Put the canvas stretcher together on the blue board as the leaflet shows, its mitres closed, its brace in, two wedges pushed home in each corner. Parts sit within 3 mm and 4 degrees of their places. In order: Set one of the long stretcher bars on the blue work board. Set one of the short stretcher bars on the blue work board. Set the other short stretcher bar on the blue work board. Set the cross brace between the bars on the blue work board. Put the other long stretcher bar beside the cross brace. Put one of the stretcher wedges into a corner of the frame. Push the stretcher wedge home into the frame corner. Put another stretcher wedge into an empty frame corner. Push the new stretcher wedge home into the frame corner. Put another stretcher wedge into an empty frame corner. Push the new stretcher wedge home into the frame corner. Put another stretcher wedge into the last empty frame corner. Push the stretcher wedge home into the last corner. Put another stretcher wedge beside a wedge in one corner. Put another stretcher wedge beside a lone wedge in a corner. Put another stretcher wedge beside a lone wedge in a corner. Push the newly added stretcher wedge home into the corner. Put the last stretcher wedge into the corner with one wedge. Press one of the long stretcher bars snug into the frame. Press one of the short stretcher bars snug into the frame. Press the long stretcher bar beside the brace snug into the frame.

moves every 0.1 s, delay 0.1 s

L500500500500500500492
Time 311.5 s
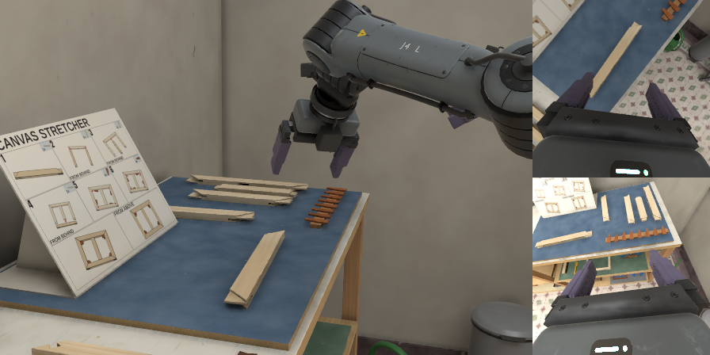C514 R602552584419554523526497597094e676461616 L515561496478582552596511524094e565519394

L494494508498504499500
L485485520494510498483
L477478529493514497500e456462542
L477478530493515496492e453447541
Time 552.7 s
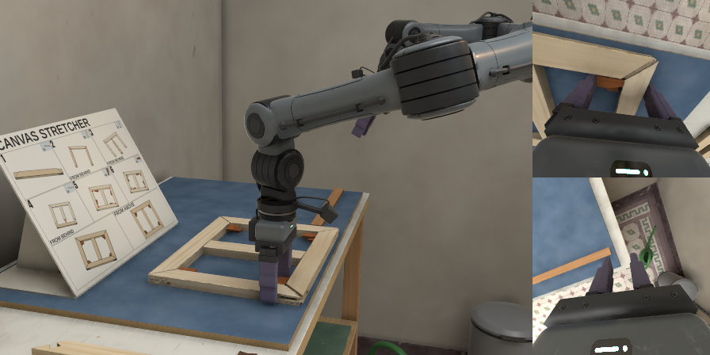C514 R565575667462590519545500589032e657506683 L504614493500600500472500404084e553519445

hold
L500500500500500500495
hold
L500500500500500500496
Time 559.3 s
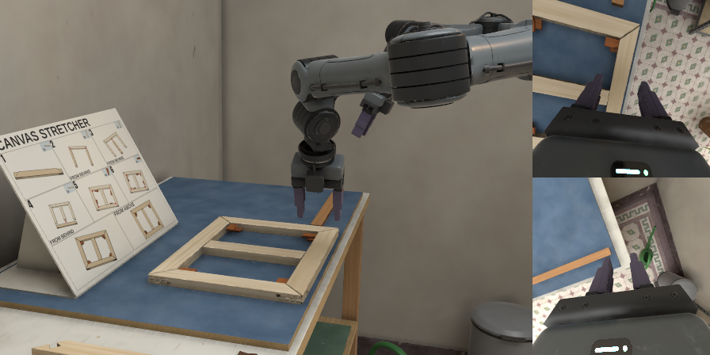C514 R565575667462590519545500589032e657506683 L526594538509593536597500474063e551515447

Le499499501
hold
hold
L501512500
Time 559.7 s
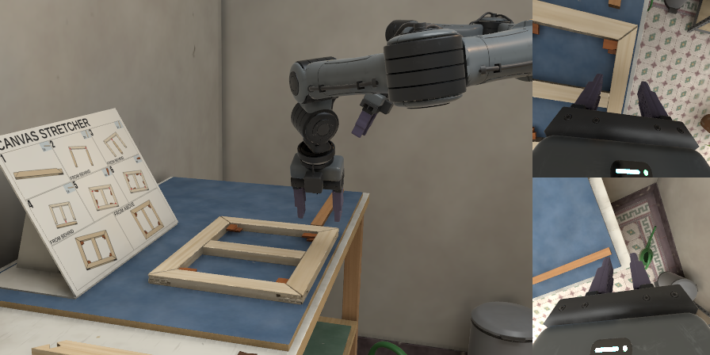C514 R565575667462590519545500589032e657507683 L527594538510593536596500473063e550516448

L501523499
L501527500
L500526500
L501524500501501500500
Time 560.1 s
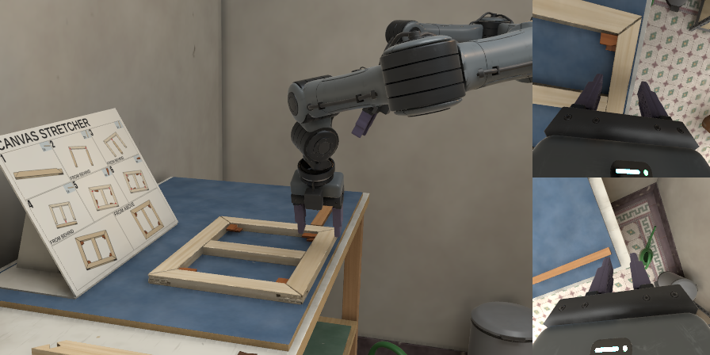C514 R565575667462590519545500589032e657507683 L527605538510593536596500473063e550519450

L501521500
L500516500
L500511500
hold
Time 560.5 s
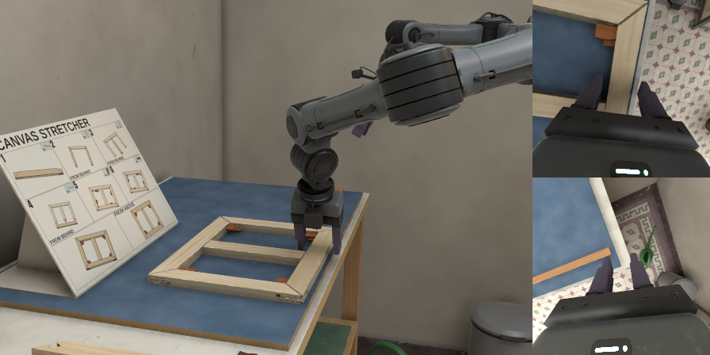C514 R565575667462590519545500589032e657507683 L527613538511593536596500472063e549522451

L500501500
hold
L500500500500500500460
L500500500500500500460
L500500500500500500460
L500500500500500500460
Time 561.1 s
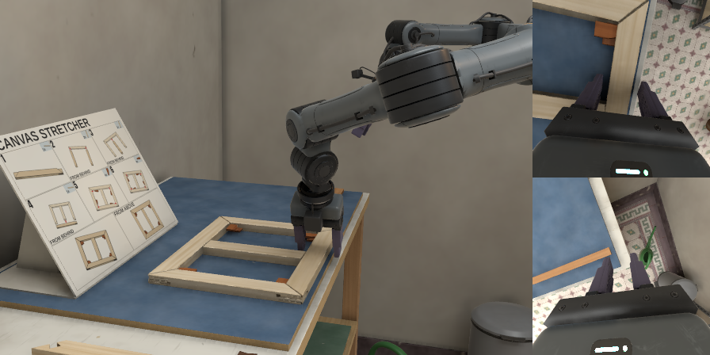C514 R565575667462590519545500589032e657507683 L527613538511593536596500472060e549522451

L500500500500500500460
L500500500500500500490
L500500500500500500490
L500500500500500500490
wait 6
L500500501
L499500502
hold
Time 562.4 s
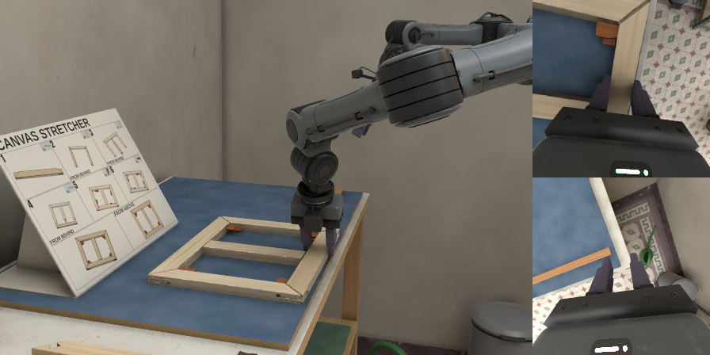C514 R565575667462590519545500589032e657507683 L527613538511593536596500472038e549522451

L499500502
hold
hold
hold
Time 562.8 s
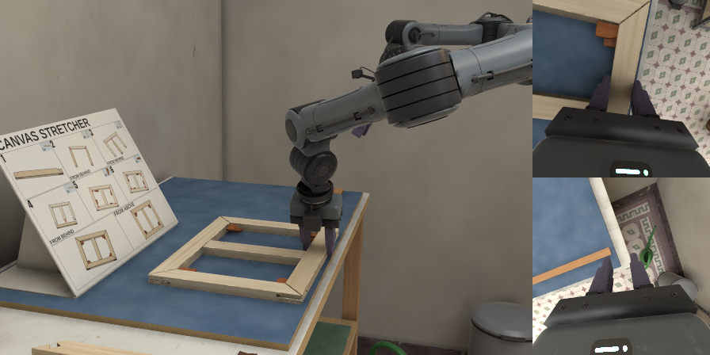C514 R565575667462590519545500589032e657507683 L527613539511593536596500472038e549522451

L500500501500501500522
hold
L500500500500500500500
hold
hold
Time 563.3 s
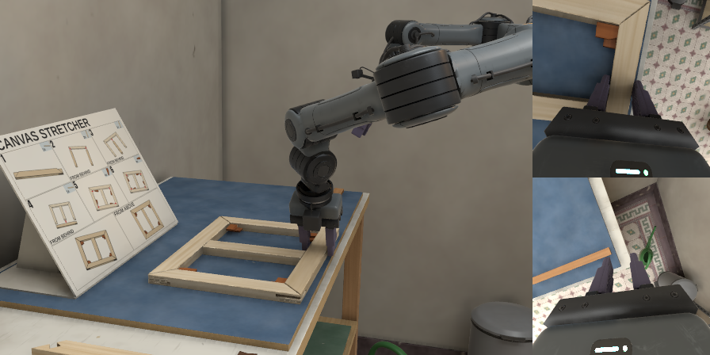C514 R565575667462590519545500589032e657507683 L527613539511593536596500471049e549522451

hold
hold
hold
L500485500
L499469499500499500500
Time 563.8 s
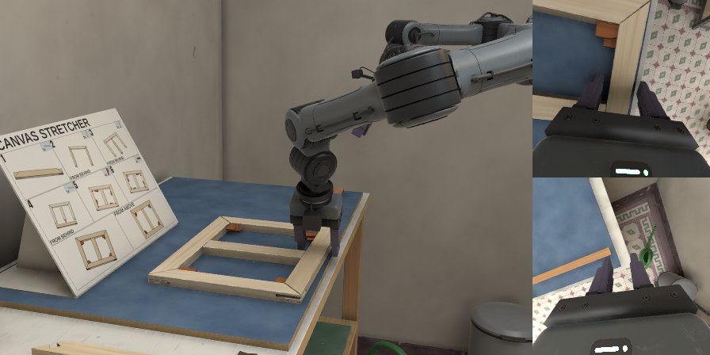C514 R565575667462590519545500589032e657507683 L527611539511593536596500471060e549521451

L493463494499494500500
L488466488497488499500
L480477480495480499500
L472488473494473499500
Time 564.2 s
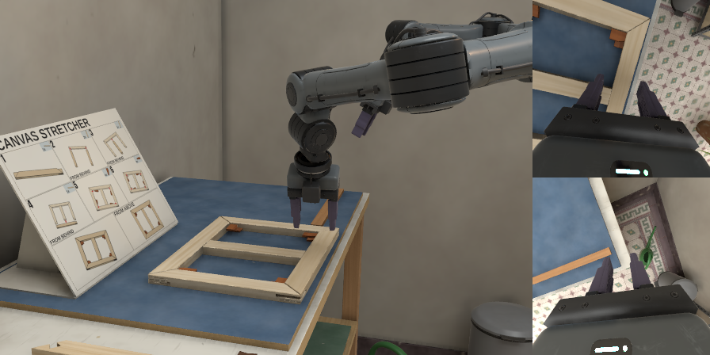C514 R565575667462590519545500589032e657507683 L521597534505594534599499490060e552516446

L469496470495469500500
L468499469496468501500
L469500469497468501500
L469499470498468502500
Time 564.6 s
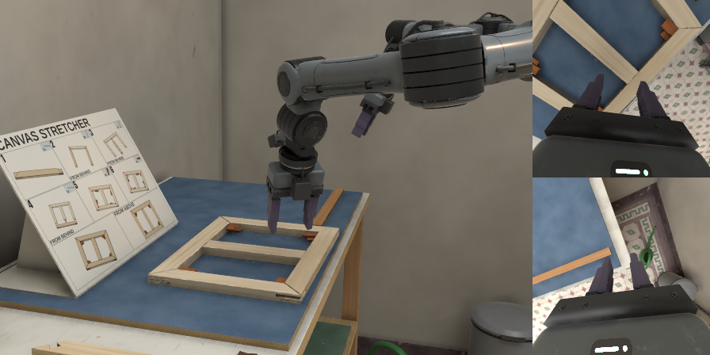C514 R565575667462590519545500589032e657507683 L509596522492596528595499532060e554515443

L468499469499468503500
L469499469500468503503
L469499469502468504500
L470499470503469505500
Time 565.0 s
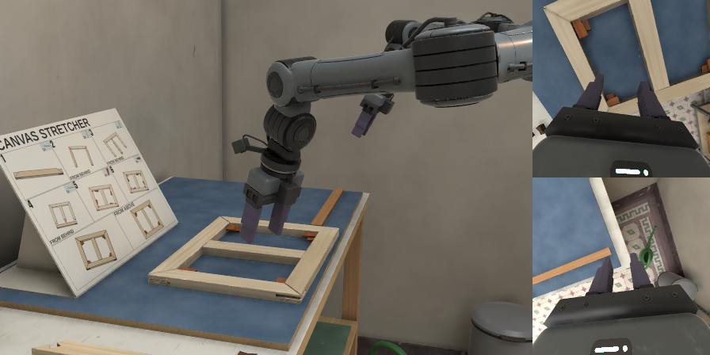C514 R565575667462590519545500589032e657507683 L495595508476595519569502573060e557514440

L472499473504472505500
L476499477504476504503
L484499483503483503500
L490499490502490503500
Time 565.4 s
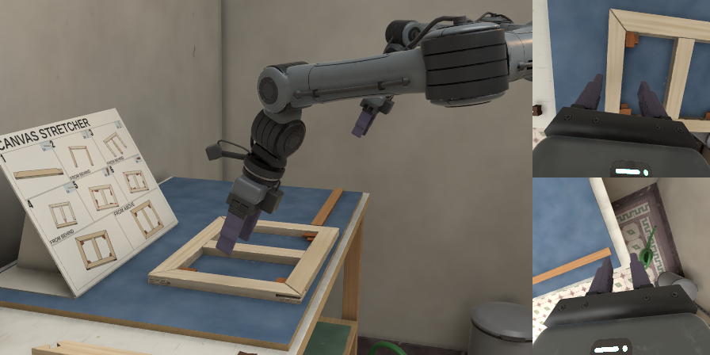C514 R565575667462590519545500589032e657507683 L483595496463592512532500595063e560514437

hold
L499500499
L500500500500500500500
hold
L500500500
hold
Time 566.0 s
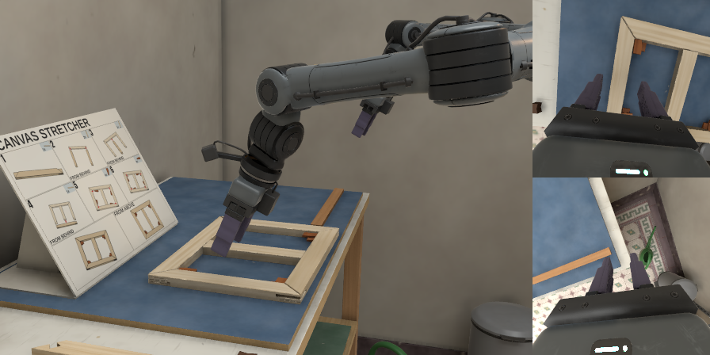C514 R565575667462590519545500589032e657507683 L482594495462592512529500596063e560513437

hold
L500511500
L500523500
L501528500e495503505
L500526501
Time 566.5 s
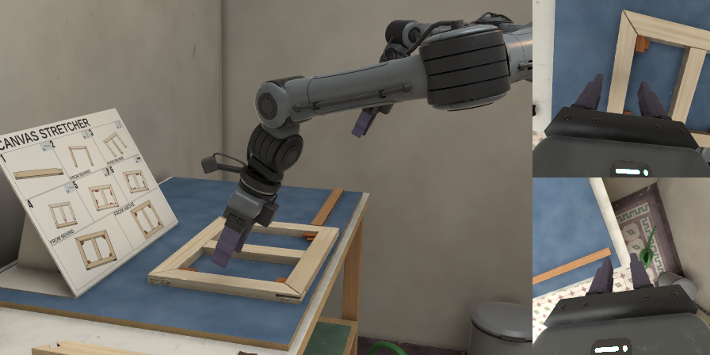C514 R565575667462590519545500589032e657506683 L482603495462592512529500596063e559515438

L499523501
L500522500
L500516500
L500510499
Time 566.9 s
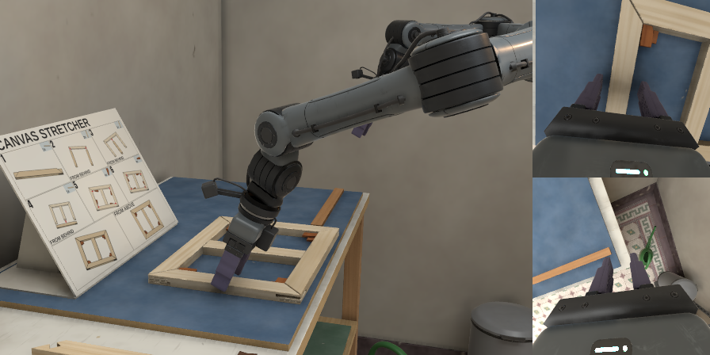C514 R565575667462591519545500589032e657506683 L482612496462592512529500596063e557517440

L501505499
hold
hold
L500500500500500500460
L500500500500500500460
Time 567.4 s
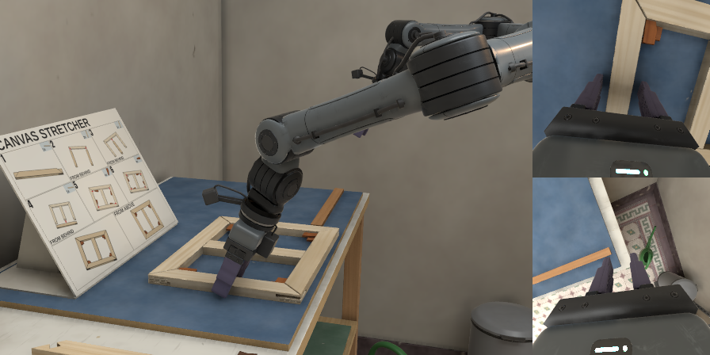C514 R565575667462590519545500589032e657506683 L482613495462592512529500596063e557517440

L500500500500500500460
hold
L500500501500500500460
L500500501500500500490
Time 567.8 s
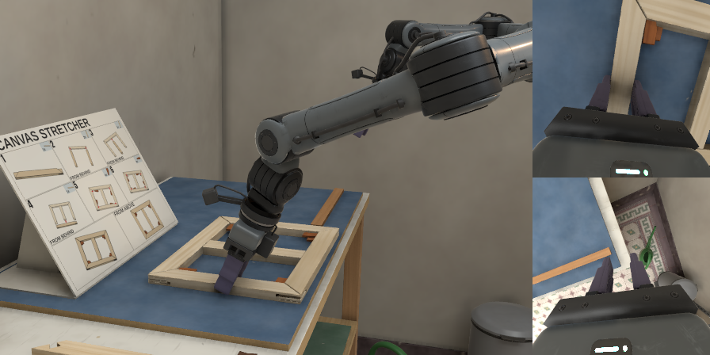C514 R565575667462590519545500589032e657506683 L482613495462592512529500596038e557517440

L500500500500500500490
L500500500500500500490
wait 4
L500500501
hold
L501500502
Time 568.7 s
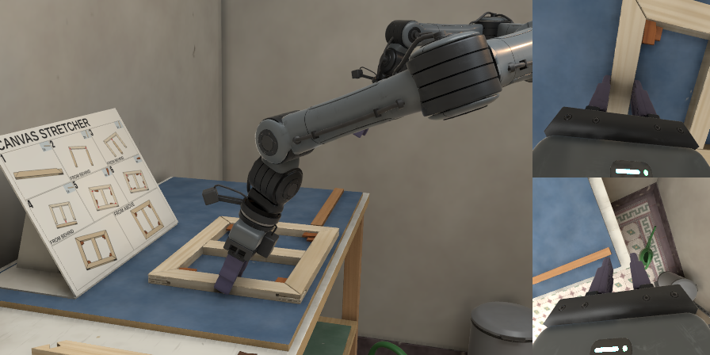C514 R565575667462590519545500589032e657506683 L482613496462592512529500596038e557517440

L501500502
hold
hold
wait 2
L500500501500500500522
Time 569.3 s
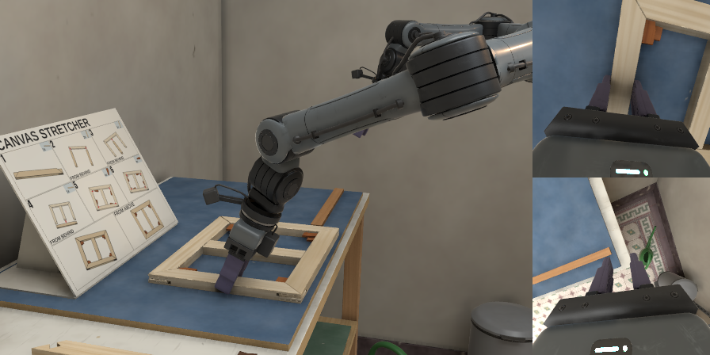C514 R565575667462590519545500589032e657506683 L482613496461592511529500596038e557517440

hold
hold
hold
hold
hold
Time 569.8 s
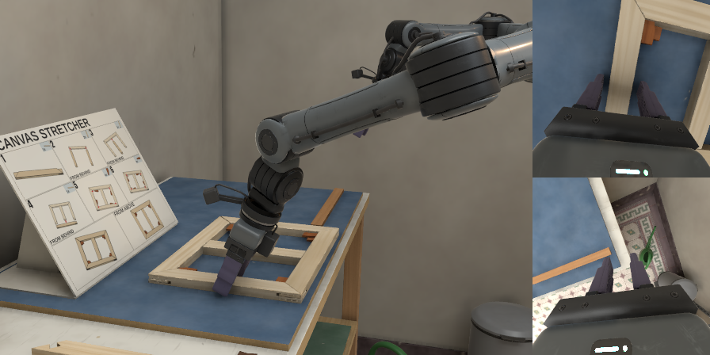C514 R565575667462590519545500589032e657506683 L482613496461592511529500596060e557518440

hold
hold
L500486500
L500473500
L501467500500501500500
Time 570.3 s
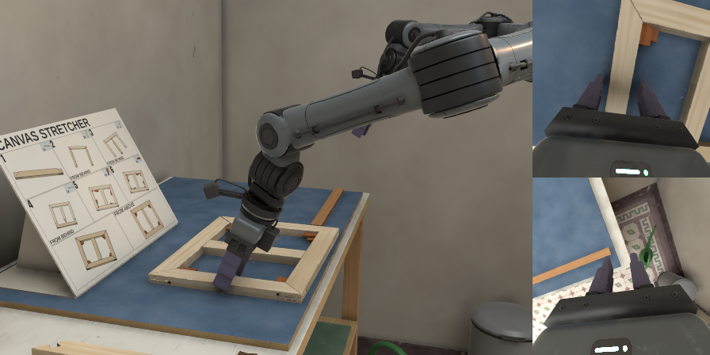C514 R565575667462590519545500589032e657506683 L482607496461591512529500596060e558516439

L504465502500503500500
L508463506501506500500
L512462509501510501500
L517461512502514502500
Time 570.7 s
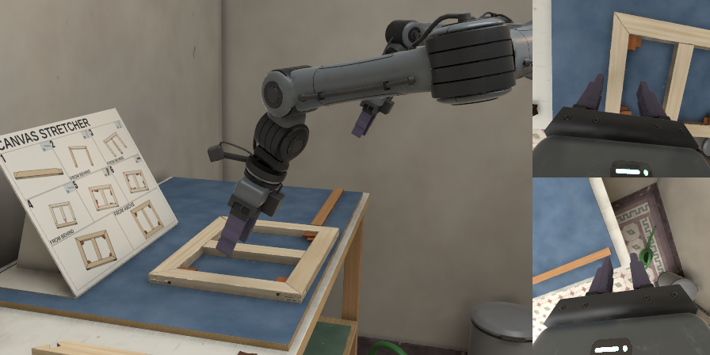C514 R565575667462590519545500589032e657506683 L486591499462591516537499593060e562512435

L521461515502517502500
L523462516502518503500
L522463516503518504500
L520467514502516503500
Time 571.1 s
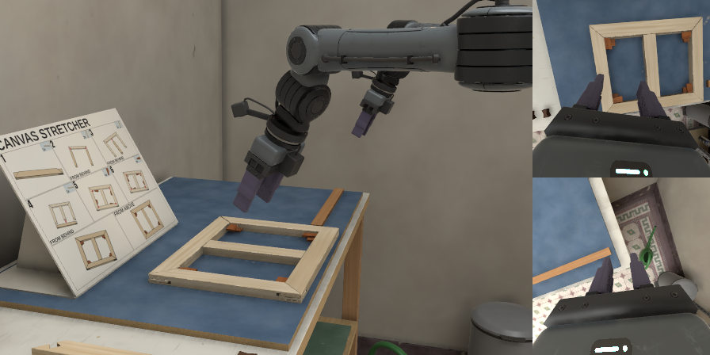C514 R565575667462590519545500589032e657506683 L496574505463588529560499580060e569508429

L516473512502513503503
L510482509502509502500
L506489505501505501500
L503495502
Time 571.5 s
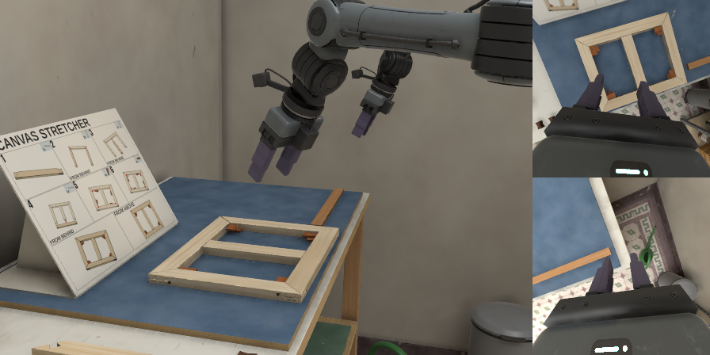C514 R565575667462590519545500589032e657506683 L501565509465586536571500570063e572506427

hold
L500500500
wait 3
L488512511498511499500
L475524522495521499500
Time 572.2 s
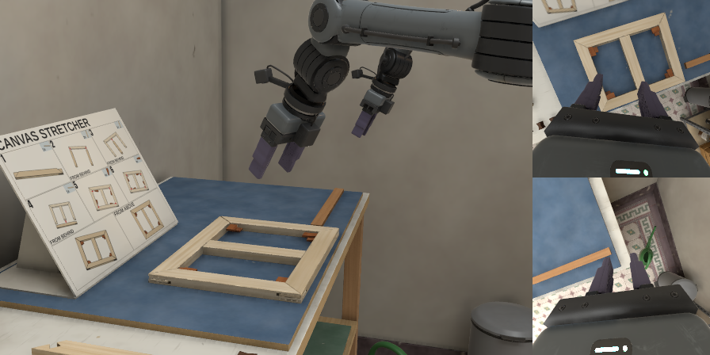C514 R565575667462591519545500589032e657506683 L499567511468587537576500565063e569507429

L469528527495524499500
L470527526496525498500e460511538
L472528524497525498500e464509541
L471526525498524500500
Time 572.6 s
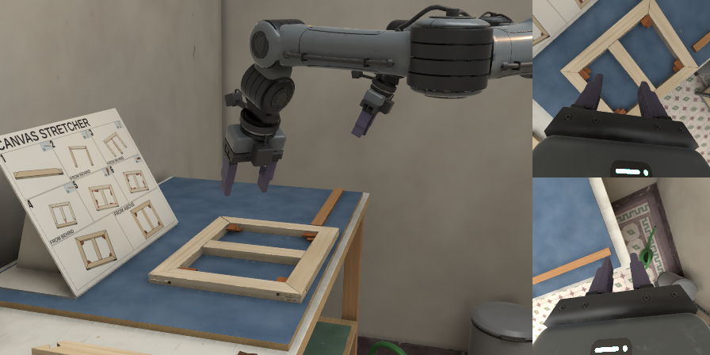C514 R565575667462590519545500589032e657506683 L488577521483590540593501537063e556511441

L471527525499524500500
L472526524500524499500
L475523521500521500500
L479519517501517500500
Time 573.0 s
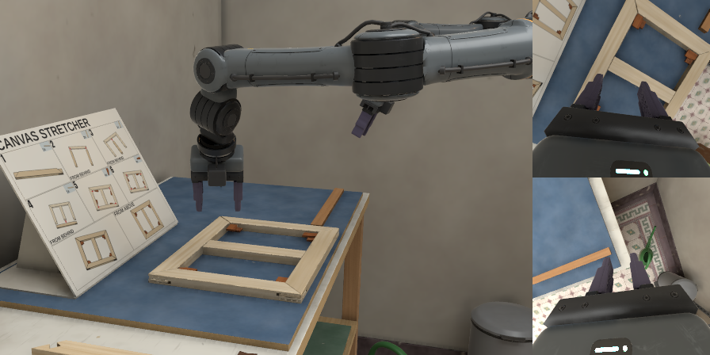C514 R564575667462590519545500589032e657506683 L474590533501590543600500497063e539516471

L486514510501512500500e487497545
L490507506500507501500e493494529
L494502501500503501500e497497514
hold
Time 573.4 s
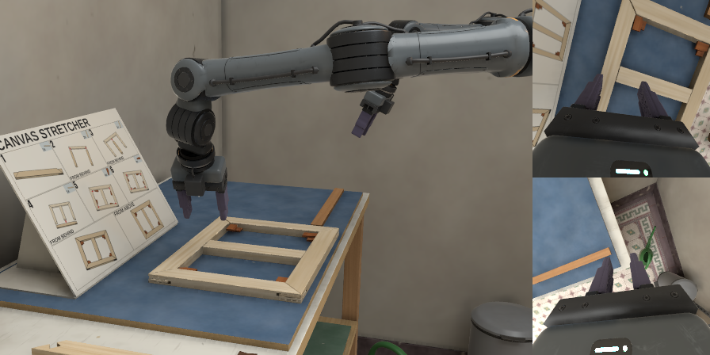C514 R565575667462590519545500589032e657506683 L470594537507590544599500484063e535514485

L500501499
hold
B499500499
B498503489
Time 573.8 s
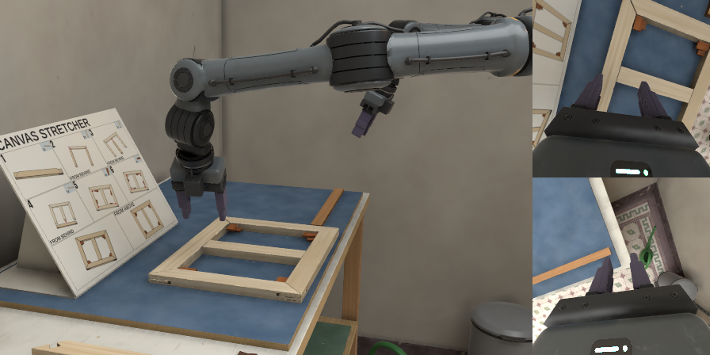C514 R565575667462590519546500589032e657506683 L470594537507590544599500484063e535515485

B497509472
B496513458
B496514455
B497511465
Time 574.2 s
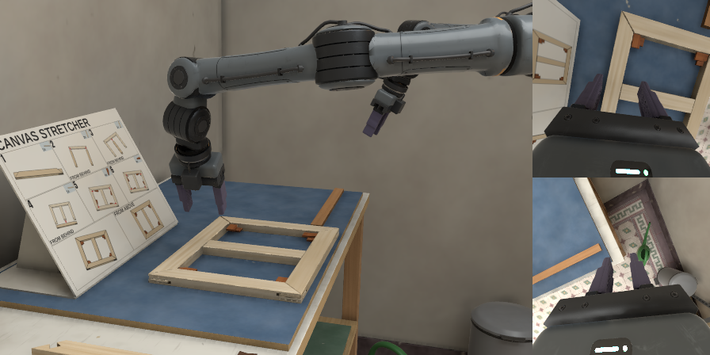C514 R577575672464590523555500584032e671506678 L469594552512590543596500473063e528515494

B498505483
hold
hold
hold
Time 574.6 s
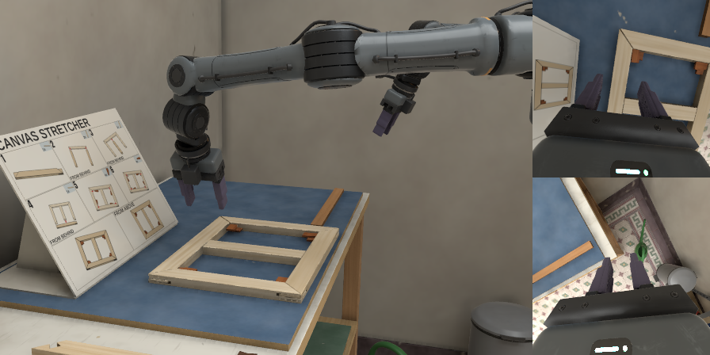C514 R581575673465590524557500582032e675506676 L469594557513590542596500471063e526515497

hold
hold
L500512500
L500523499e501508503
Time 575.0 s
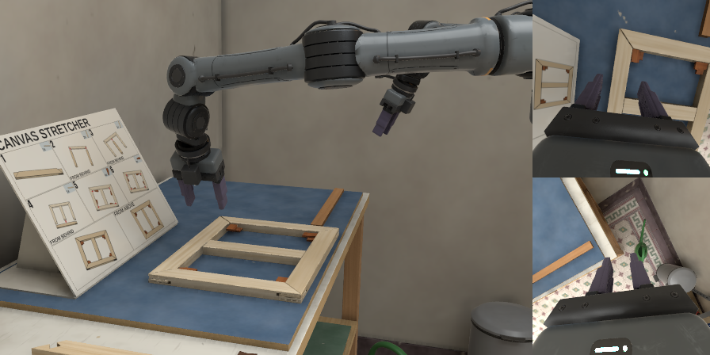C514 R581575673465590524557500582032e675506676 L468596557513590542596500471063e526516497

L501527499e501510504
L501526500e501512506
L500525500500499500500
L500522500
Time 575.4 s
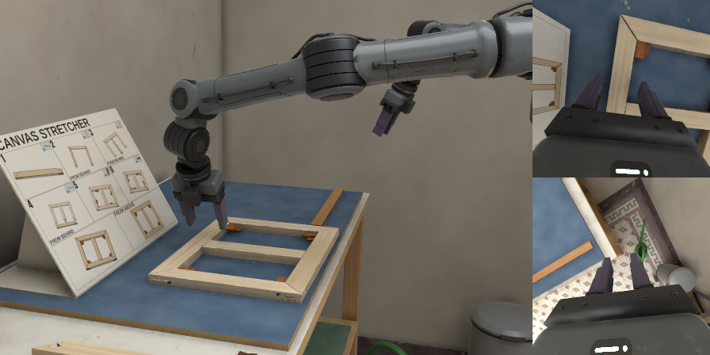C514 R581575673465590524557500582032e675506676 L469608556513590542596500471063e527521500

L500517500
L500511500
L499505500
hold
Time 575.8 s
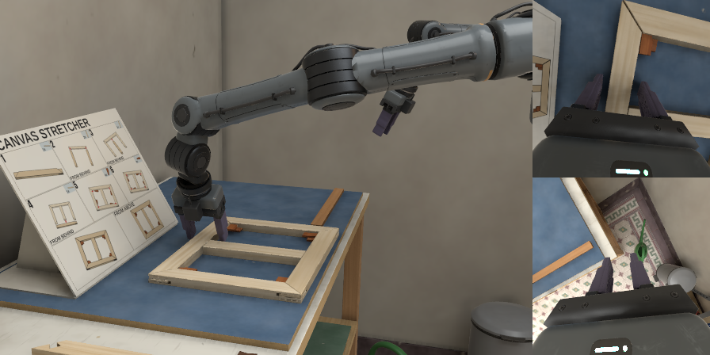C514 R581575673465590524557500582032e675506676 L469613556513590542596500471063e527523502

hold
L500500500500500500460
L500500500500500500460
L501500500500500500460
L501500500500500500460
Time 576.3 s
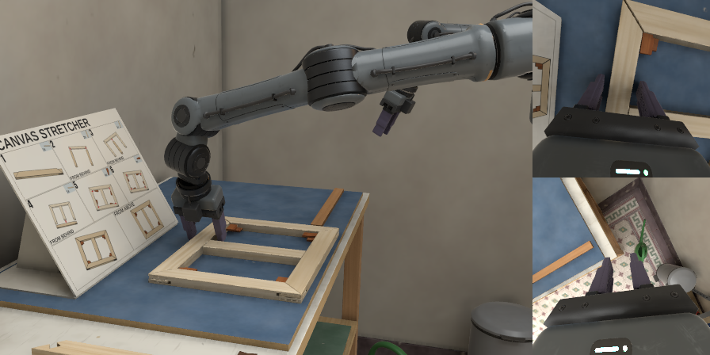C514 R581575673465590524557500582032e675506676 L469613556512590542596500471051e527524502

L500500500500500500460
L500500500500500500490
L500500500500500500490
L500500500500500500490
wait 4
L501500500
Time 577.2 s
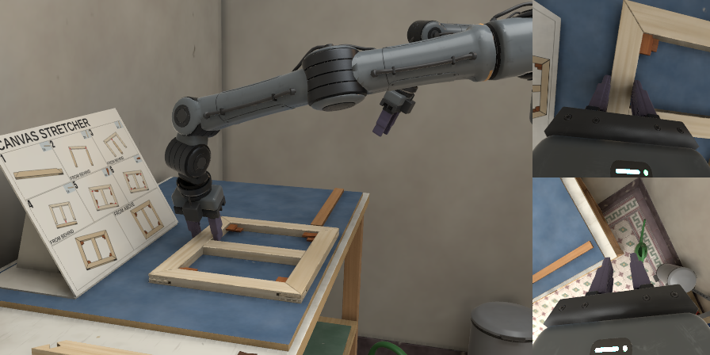C514 R581575673465590524557500582032e675506676 L469613556512590542596500471038e527524502

L501500501
L501500501
hold
hold
